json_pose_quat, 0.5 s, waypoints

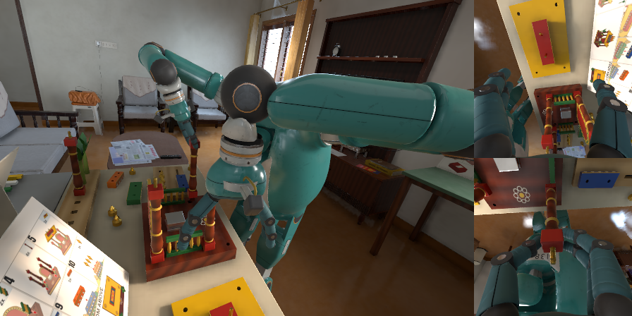R 269 -135 285, -38 14 -91, -35 -94 0, 26, tips 0 -23 145, 12 21 146, -12 21 146. L 461 261 273, 1 0 -100, 86 -51 1, 126, tips 0 74 145, 12 -73 147, -12 -73 147. Base. Camera 673 456 539, -67 -63 -38, -72 69 12
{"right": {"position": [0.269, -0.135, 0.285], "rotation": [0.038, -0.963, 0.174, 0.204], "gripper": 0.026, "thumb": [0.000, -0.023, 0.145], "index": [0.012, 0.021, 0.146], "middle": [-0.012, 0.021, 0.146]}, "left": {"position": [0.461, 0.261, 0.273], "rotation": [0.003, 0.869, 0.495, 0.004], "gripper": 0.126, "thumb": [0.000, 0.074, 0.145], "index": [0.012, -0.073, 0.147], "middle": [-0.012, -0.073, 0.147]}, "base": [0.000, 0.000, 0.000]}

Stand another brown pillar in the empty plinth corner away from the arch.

{"right": {"position": [0.271, -0.142, 0.282], "gripper": 0.011, "thumb": [0.000, -0.001, 0.136], "index": [0.012, 0.003, 0.140], "middle": [-0.012, 0.004, 0.140]}, "left": {"thumb": [0.000, 0.073, 0.146]}}
